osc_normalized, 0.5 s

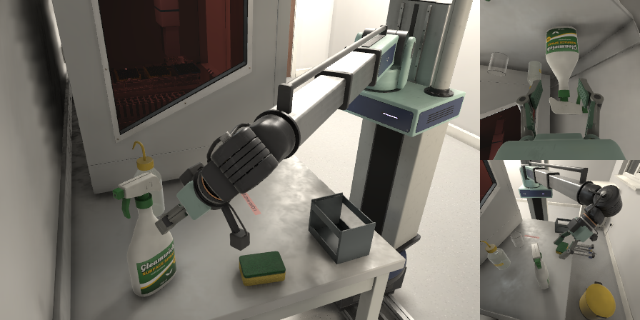R 955 249 219, 17 -65 -74, 97 25 0, 64. Camera 1197 771 646, -51 -71 -48, -81 59 0

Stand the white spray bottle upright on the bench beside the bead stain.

[0.025, -0.058, -0.020, -0.018, 0.001, -0.003, 0.15]
